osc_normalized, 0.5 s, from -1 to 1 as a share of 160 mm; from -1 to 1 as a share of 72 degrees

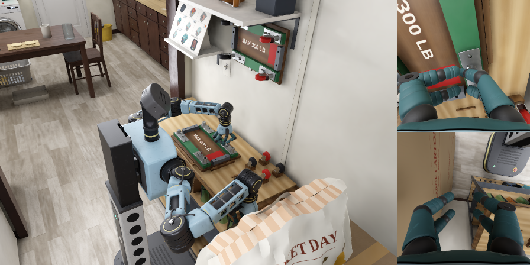R 231 -451 162, 1 0 -100, -16 99 0, 33, tips 19 -25 131, 19 25 131, -19 25 131, -19 -25 131. L 522 111 76, 1 0 -100, 96 -27 1, 0, tips 1 -3 131, 19 -13 106, -19 -13 105, -19 13 106. Base. Camera -330 -1045 1129, 42 71 -57, 86 -51 1

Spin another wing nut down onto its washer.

[0.000, 0.000, 0.000, 0.000, 0.000, 0.000, 0.40, 0.000, 0.000, 0.000, 0.000, 0.000, 0.000, 0.000, 0.000, 0.000, 0.000, 0.000, 0.000, -0.005, -0.023, 0.050, -0.005, 0.003, -0.002, 1.00, -0.003, 0.009, 0.002, 0.000, 0.000, 0.000, 0.000, 0.000, 0.000, 0.000, 0.000, 0.000, -0.001, 0.000, 0.001]
